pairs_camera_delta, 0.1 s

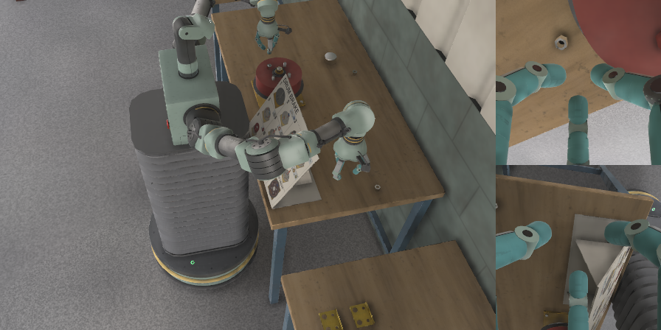R 299 12 1491, 1 60 80, -99 -13 11, 50, tips 0 -33 147, 28 16 147, -28 17 146. L 88 -506 2084, 5 56 83, 16 81 -56, 25, tips 0 20 147, 17 -10 146, -17 -10 147. Base. Camera 1518, 0 -61 -80

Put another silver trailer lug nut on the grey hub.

R: position x=+0 y=+0 z=+0 grip=+1 thumb thumb_x=+0 thumb_y=+0 thumb_z=+0 index index_x=+0 index_y=+0 index_z=+0 middle middle_x=+0 middle_y=+0 middle_z=+0 | L: position x=-1 y=-10 z=+19 rotation rx=-1.0 ry=-13.0 rz=-15.9 thumb thumb_x=+0 thumb_y=+0 thumb_z=+0 index index_x=+0 index_y=+0 index_z=+0 middle middle_x=+0 middle_y=+0 middle_z=+0 | base forward=+0 left=+0 turn_left=+0.0
